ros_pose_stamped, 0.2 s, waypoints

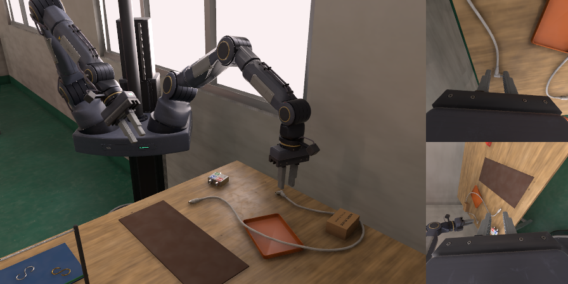R 496 112 203, 50 53 -68, -13 -73 -67, 26. L 519 549 51, 3 -4 -100, 44 -90 5, 27. Camera 1494 346 632, -91 -1 -41, -1 100 -2
right_pose: {position: {x: 0.4956, y: 0.1117, z: 0.2028}, orientation: {x: -0.904, y: 0.156, z: -0.222, w: 0.331}}
right_gripper: {position: 0.0258}
left_pose: {position: {x: 0.5192, y: 0.5492, z: 0.0514}, orientation: {x: 0.974, y: 0.225, z: 0.008, w: 0.024}}
left_gripper: {position: 0.0270}

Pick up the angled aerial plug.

right_pose: {position: {x: 0.4950, y: 0.1114, z: 0.2029}, orientation: {x: -0.904, y: 0.156, z: -0.222, w: 0.331}}
left_pose: {position: {x: 0.5196, y: 0.5490, z: 0.0476}, orientation: {x: 0.974, y: 0.225, z: 0.008, w: 0.024}}
